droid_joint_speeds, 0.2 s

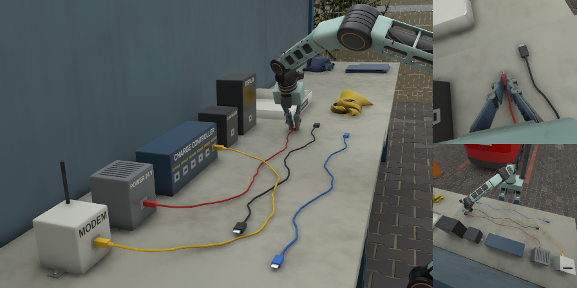R joints -7 66 -50 70 21 48 62, 614 -336 884, -1 -50 -87, -100 1 1, 11. Torso joints 348. Base. Camera 235 1278 1345, 37 -88 -31, -92 -38 -4

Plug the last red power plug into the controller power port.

[-0.06, -0.14, -0.02, 0.11, -0.04, -0.04, -0.08, 1.00, 0.001, 0.000, 0.000, 0.00]
